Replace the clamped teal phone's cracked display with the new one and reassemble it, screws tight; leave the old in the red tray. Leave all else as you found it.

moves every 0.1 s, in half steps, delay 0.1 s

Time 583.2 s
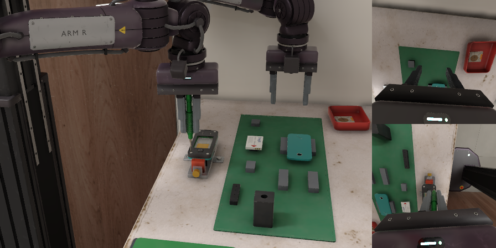C525 R498601460500600500405500530013e420539413 L556610509500600500598500480062e478538539

R498504498500620502500
R496504498500620500500
R496504498500620500500
R496504498500620500500
R498504498500620502500e524506514
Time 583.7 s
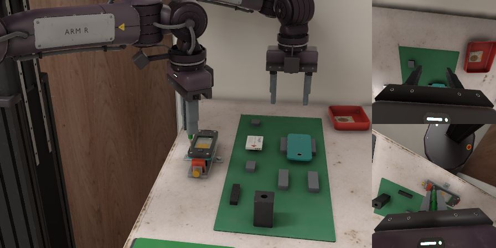C525 R498601460501600501485499599013e422540414 L556610509500600500598500480062e478538539

R498504498500620502500
R496504498498620502500
R496504498500620500500
R496504498500620500500
R496504498498620500500e512502514
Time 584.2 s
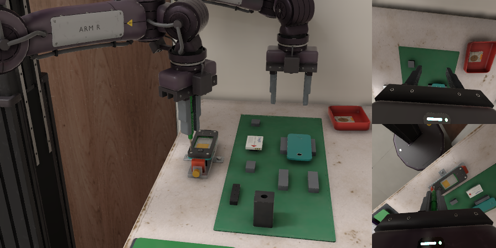C525 R498601459500600501583499556013e428541418 L556610509500600500598500480062e478538539

R496504498500620500500e502500506
R496504498500620500500e498500506
R496504498500620502500e500500504
R496504498500620502500e498500506
R496504498500620500500e500500502
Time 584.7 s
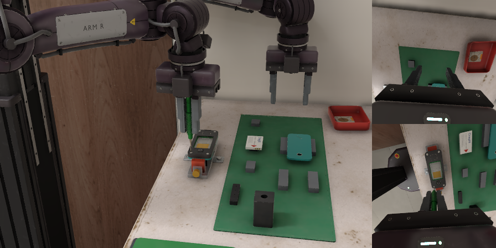C525 R498601459500600501586500449013e429541418 L556610509500600500598500480062e478538539

R496504498498620500500e500500502
R496504498500608500500e502498504
R498500498500552500500
R498496500500488502500
R498494500500434502500
